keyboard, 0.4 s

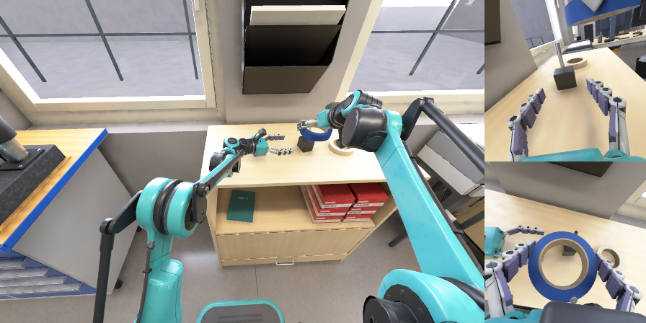R 275 389 601, -5 69 73, 100 0 7, 110. L 195 503 646, 94 16 30, 31 0 -95, 85. Camera 967, 0 69 73, 100 0 0

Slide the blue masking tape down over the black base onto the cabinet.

R> d8 f2 w66 q3 x10
